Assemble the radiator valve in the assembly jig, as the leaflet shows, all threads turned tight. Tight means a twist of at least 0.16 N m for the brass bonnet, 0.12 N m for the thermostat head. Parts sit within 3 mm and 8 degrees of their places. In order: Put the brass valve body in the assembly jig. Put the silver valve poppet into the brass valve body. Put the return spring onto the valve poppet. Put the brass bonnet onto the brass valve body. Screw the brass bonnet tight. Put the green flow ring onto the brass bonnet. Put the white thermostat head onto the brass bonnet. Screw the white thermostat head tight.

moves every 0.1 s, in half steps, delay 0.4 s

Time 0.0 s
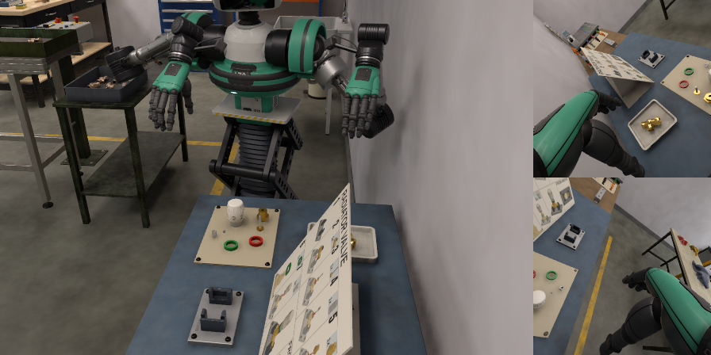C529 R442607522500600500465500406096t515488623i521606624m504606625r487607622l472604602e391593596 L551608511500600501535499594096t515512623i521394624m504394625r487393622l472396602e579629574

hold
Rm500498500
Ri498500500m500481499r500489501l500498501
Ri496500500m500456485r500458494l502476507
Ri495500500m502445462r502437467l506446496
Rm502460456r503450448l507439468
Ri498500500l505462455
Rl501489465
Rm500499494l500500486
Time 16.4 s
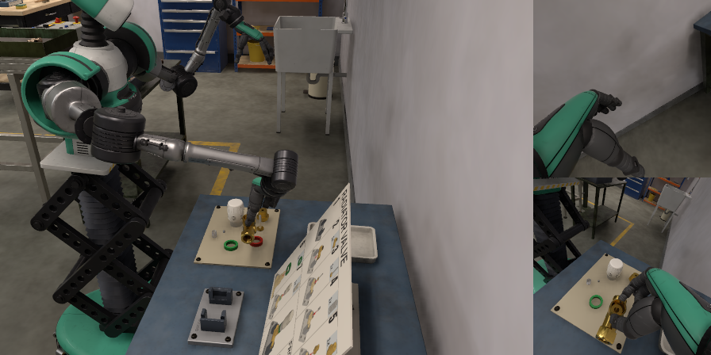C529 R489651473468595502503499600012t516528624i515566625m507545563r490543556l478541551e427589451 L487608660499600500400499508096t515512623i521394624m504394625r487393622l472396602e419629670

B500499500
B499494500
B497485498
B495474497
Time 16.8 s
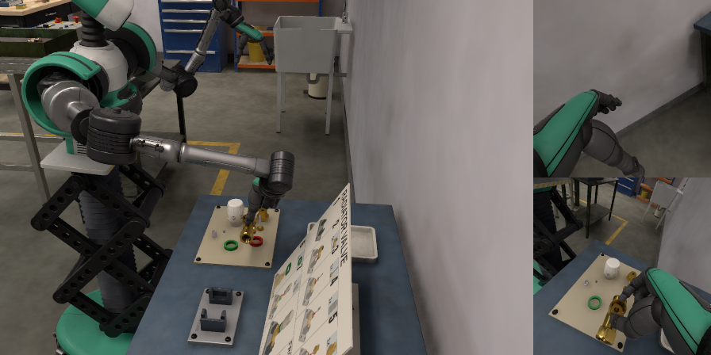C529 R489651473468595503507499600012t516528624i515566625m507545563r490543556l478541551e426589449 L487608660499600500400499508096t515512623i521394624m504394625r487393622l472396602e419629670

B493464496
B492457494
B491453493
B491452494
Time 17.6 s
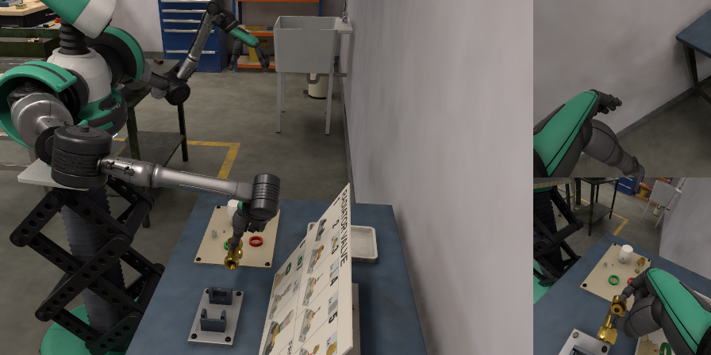C529 R480651447468595504509499600012t515528625i515566625m507545563r490543556l478541551e418589428 L483608634499600500400499510096t515512623i521394624m504394625r487393622l472396602e415629649

B496483498
hold
hold
hold
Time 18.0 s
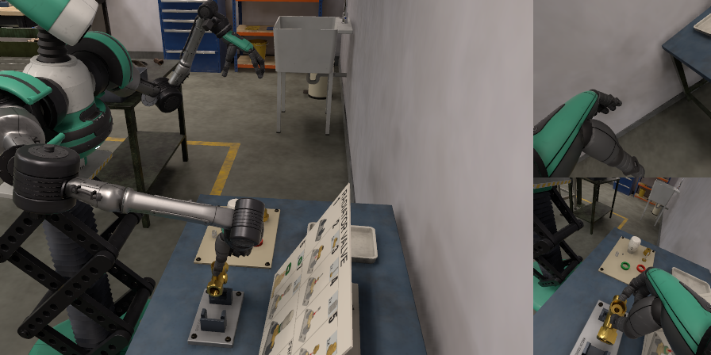C529 R474651428469595505511499599012t515528625i515566625m507545563r490543556l478541551e411589409 L479607615499600501401499511096t515512623i521394624m504394625r487393622l472396602e412629630

hold
Rt501523492
hold
hold
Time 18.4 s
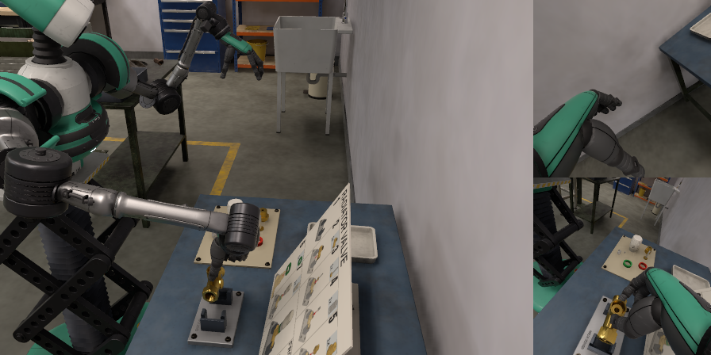C529 R473651426469595504511499599012t515528625i515566625m507545563r490543556l478541551e409589405 L478608613499600500401499511096t515512623i521394624m504394625r487393622l472396602e410629626

hold
hold
hold
R500504497
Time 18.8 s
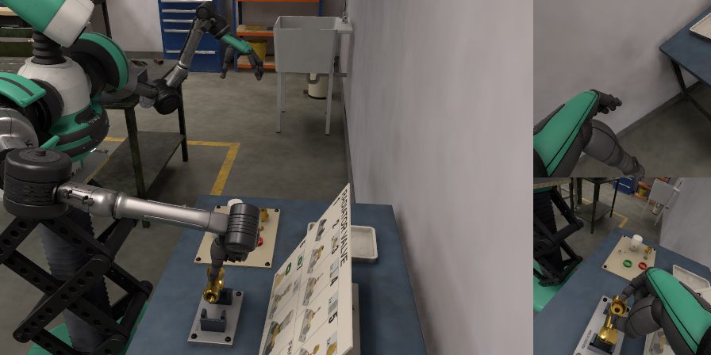C529 R473651426469595504511499599012t514529624i515566625m507545563r490543556l478541551e409589405 L478607613499600500401499511096t515512623i521394624m504394625r487393622l472396602e410629626

R500510497500498500500
R503518497497496500500
R503526497497496500500
R503530497
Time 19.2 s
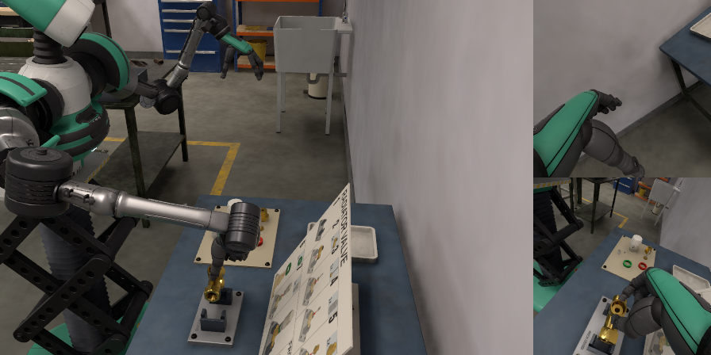C529 R473651426469595504511499599012t514529624i515566625m507545563r490543556l478541551e409589405 L478608613499600500401499511096t515512623i521394624m504394625r487393622l472396602e410629626

R500530497500498500500
R499528499
R500524500
R500518500
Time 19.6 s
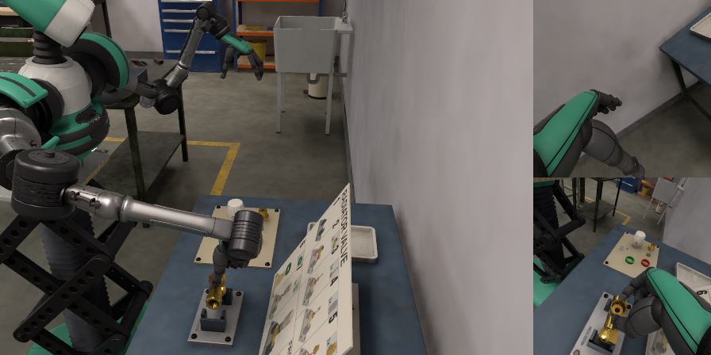C529 R473656425468595503509500600012t514529624i515566625m507545563r490543556l478541551e411590406 L478608613499600500401499511096t515512623i521394624m504394625r487393622l472396602e410629626

R500514500
R500508500
R500504500
R500502500
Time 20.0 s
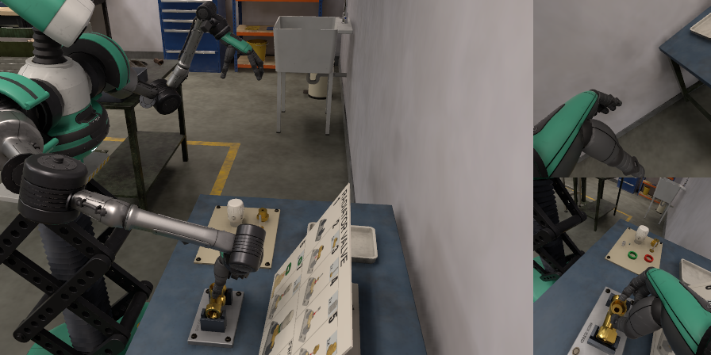C529 R474662425468595502508500600012t515529624i515566625m507545563r490543556l478541551e412593408 L478608613499600500401499511096t515512623i521394624m504394625r487393622l472396602e410629626

Rt501517495i503483495
Rt500506499i501494499
Rt500499500i500501500
R499496501t500499500i500501500
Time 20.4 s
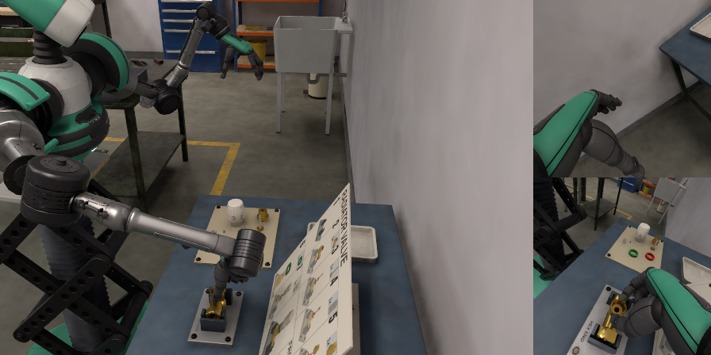C529 R474664425468595502508500600012t515529624i515566625m507545563r490543556l478541551e413594408 L478608613499600500401499511096t515512623i521394624m504394625r487393622l472396602e410629626

Rt500499500i500502500
R500498500t500498500i500502500
Rt500494500i500505500m500499502r500499501l500499501
Rt500492500i500507500m500499505r500499502l501498503
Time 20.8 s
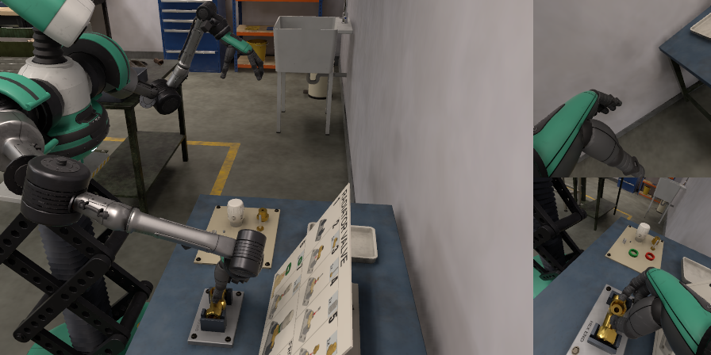C529 R474664425468595502508500600015t515527625i515568625m507545563r490543556l478541551e413594408 L478608613499600500401499511096t515512623i521394624m504394625r487393622l472396602e410629626

Ri500505500m500500506r500498506l501498505
Rm500500506r500499504l500499504
Rt500499500m500500505r500497504
Rm500499505r500498503l500500502
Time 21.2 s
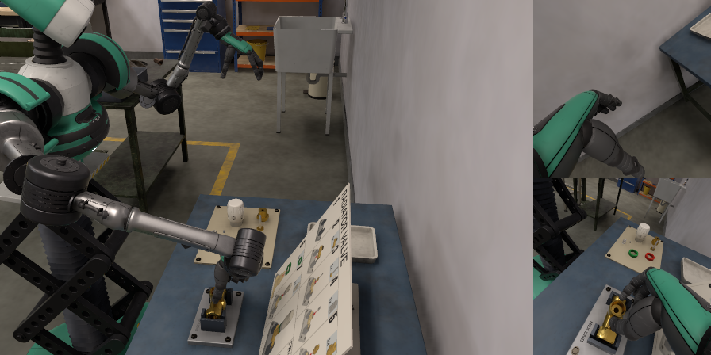C529 R474664425468595502508500600021t515523625i515572626m507545564r490542556l478541551e413594408 L478608613499600500401499511096t515512623i521394624m504394625r487393622l472396602e410629626

R499500499r500499503
Rl501500502
Rr500500502
Rr500501502l500500502
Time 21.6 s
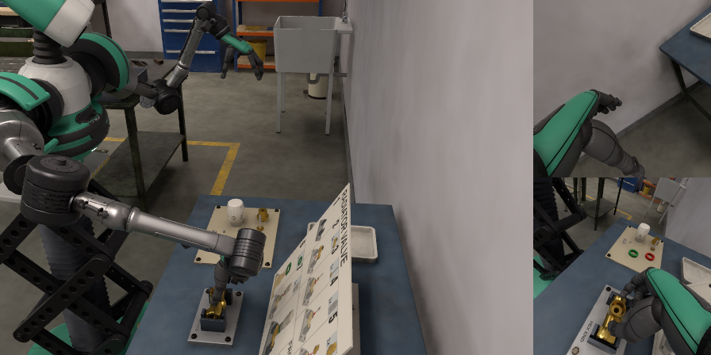C529 R474664425468595502508500600027t515518625i515575626m507544572r490540562l478539556e413594408 L478608613499600500401499511096t515512623i521394624m504394625r487393622l472396602e410629626

hold
R500494500l500500501
R500488500
R500478503500496500500
R501468507499490499500
R503464516500478497500t500507500i500494500
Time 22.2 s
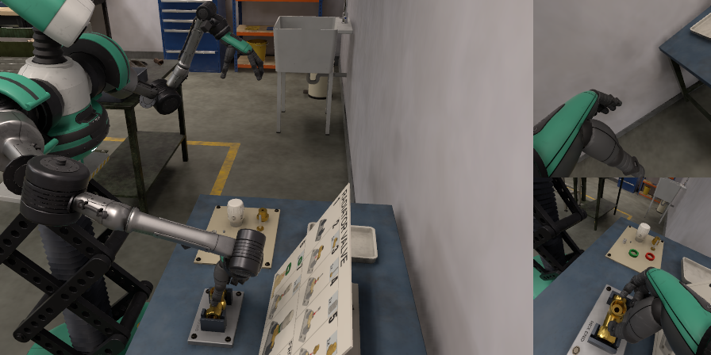C529 R474664425468595502508500600027t515518625i515575626m507544574r490540566l478539559e413594408 L478608613499600500401499511096t515512623i521394624m504394625r487393622l472396602e410629626

R506472527500464497500t500511500i500489500
R508482539500450497500t501508499i501492499m500500499r500500499
R510492547502436496500t500502500i500498500m499500500r499500500
R511498552502430496500t500501500i500499500
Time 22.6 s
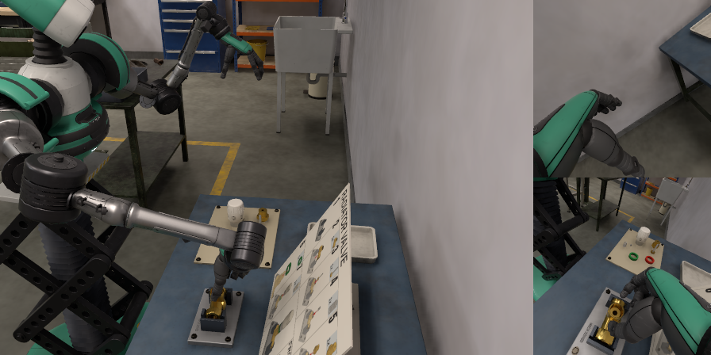C529 R474659425469595501504501600027t515518625i515575626m507544574r490540566l479539559e413592408 L478608613499600500401499511096t515512623i521394624m504394625r487393622l472396602e410629626

R510502550502430496500t500511497i501489497m500500499r500500499l500500499
R510502550503428495500t500502500i500498500m500500501r501500500l501500500
R509502551504428496500t500506499i500495499m501500500
R509500551504428496500t501512497i501489497m500500498r500501498l500501498
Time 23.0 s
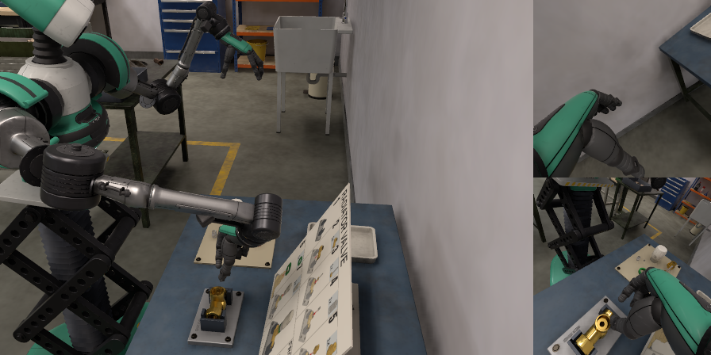C529 R475655433473596491468500595013t515527624i515566625m506544574r490540566l479539559e420591415 L478608613499600500401499511096t515512623i521394624m504394625r487393622l472396602e410629626

R509502549503430497500t500498501i499502501m500500501r499500500l500500501e526488550
R509502549504430499500i499506502l500500501
R509500549506428500500m500500502
R510500547507428499500r500500501
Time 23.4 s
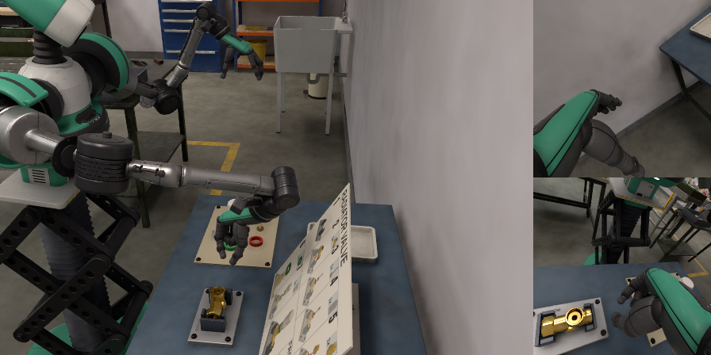C529 R478656443485597482424500565006t515532624i516562625m506543574r491540566l479539559e429591427 L478608613499600500401499511096t515512623i521394624m504394625r487393622l472396602e410629626

R510502547506430500500
R509502546506432500500
R510502547506432500500e509476535
R510502547504430502500e509470537
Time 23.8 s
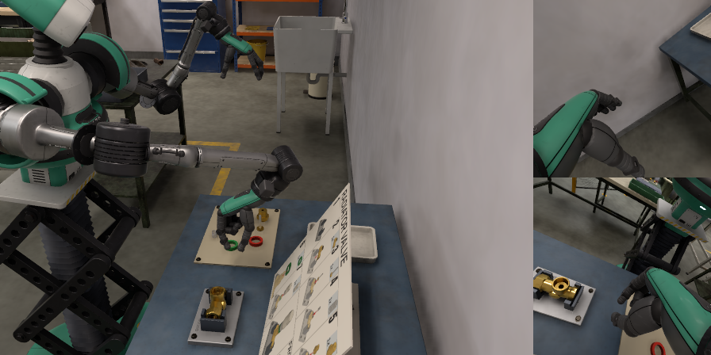C529 R481656454497598480401500516007t515531625i515563625m506544575r490540566l479539560e434589437 L478608613499600500401499511096t515512623i521394624m504394625r487393622l472396602e410629626

R510502547504428504500e505474533
R510502547504428504500
R512500546504430504500
R512500546504430504500
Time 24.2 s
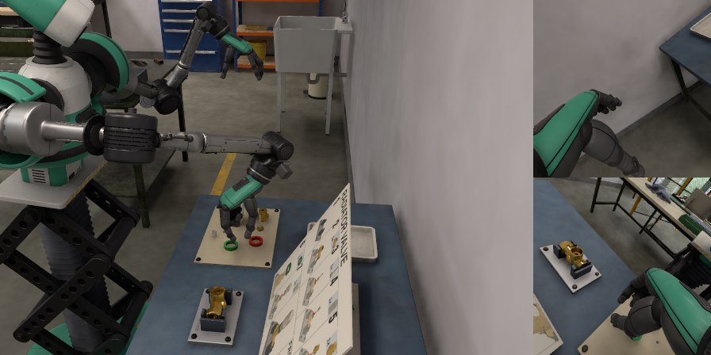C529 R484657465506599486407501464009t515530625i515563626m506544575r490540566l479539560e436586445 L478608613499600500401499511096t515512623i521394624m504394625r487393622l472396602e410629626

R513502547504428504500
R513502547503428506500e501494510
R513502547503430506500
R513502547500430506500
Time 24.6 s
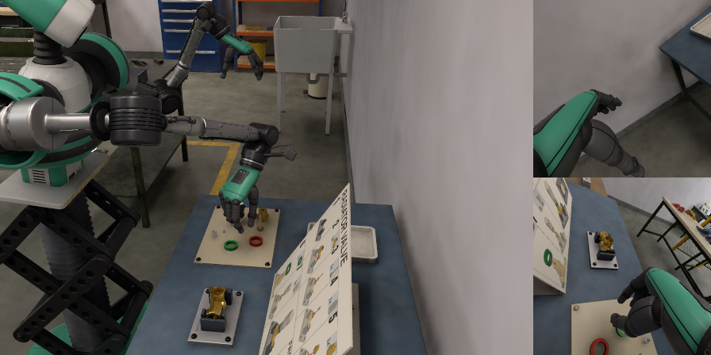C529 R487657475509599493439500421009t515530625i515563626m506544575r490540566l479539560e437581451 L478608613499600500401499511096t515512623i521394624m504394625r487393622l472396602e411629626

R513500547500430506500
R510502547500430506500
R510504547500432506500
R510506542498440504500
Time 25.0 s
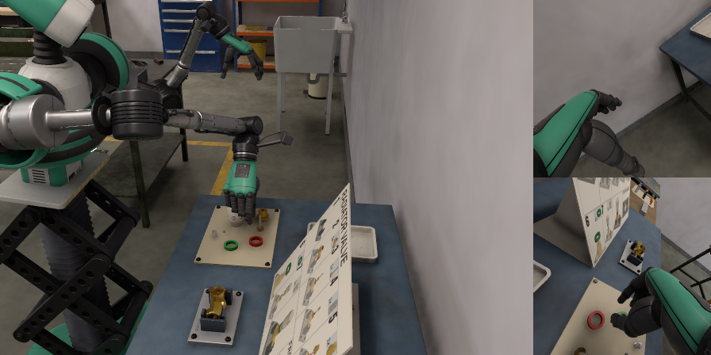C529 R489658486506600500488500401009t515530625i515563626m506544575r490540566l479539560e437579453 L478608613499600500401499511096t515512623i521394624m504394625r487393622l472396602e411629626

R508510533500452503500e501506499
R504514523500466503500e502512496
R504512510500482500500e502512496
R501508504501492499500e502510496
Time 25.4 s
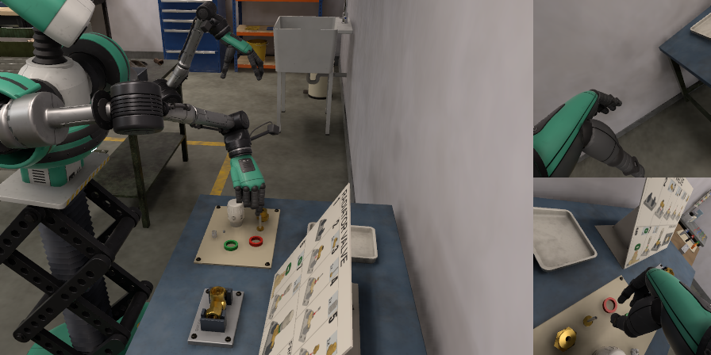C529 R492659496501600501540500409009t515530625i515563626m507544575r490540566l479539560e437577455 L478608613499600500401499511096t515512623i521394624m504394625r487393622l472396602e411629626

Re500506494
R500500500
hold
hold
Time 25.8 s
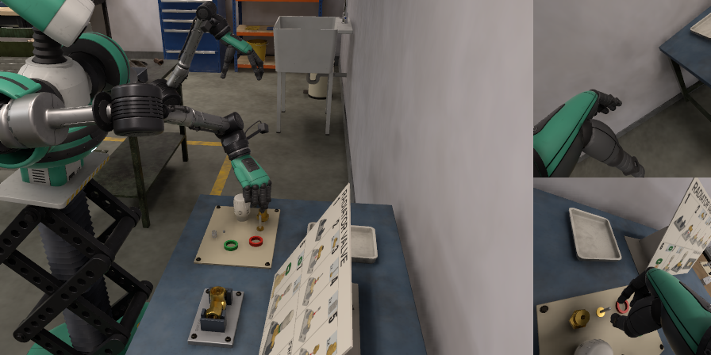C529 R494661502499600500563500423009t515530625i515563626m506544575r490540566l479539560e437578455 L478608613499600500401499511096t515512623i521394624m504394625r487393622l472396602e410629626

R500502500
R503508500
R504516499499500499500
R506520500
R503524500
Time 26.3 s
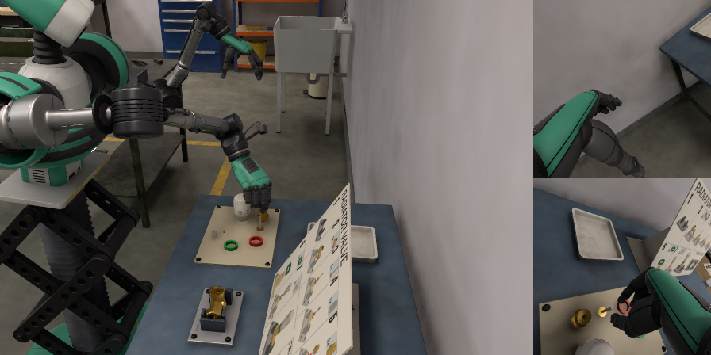C529 R494662502500600501564501423009t515530625i515563626m506544575r490540566l479539560e437579454 L478608613499600500401499511096t515512623i521394624m504394625r487393622l472396602e410629626

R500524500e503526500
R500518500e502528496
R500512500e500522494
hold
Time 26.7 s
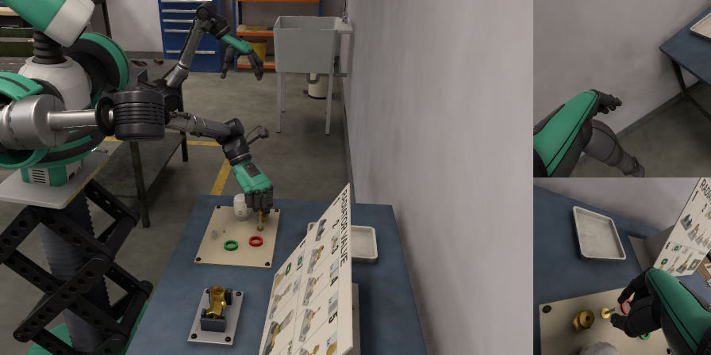C529 R495665502500600500564500423009t515530625i515563626m506544575r490540566l479539560e438581455 L478608613499600500401499511096t515512623i521394624m504394625r487393622l472396602e410629626

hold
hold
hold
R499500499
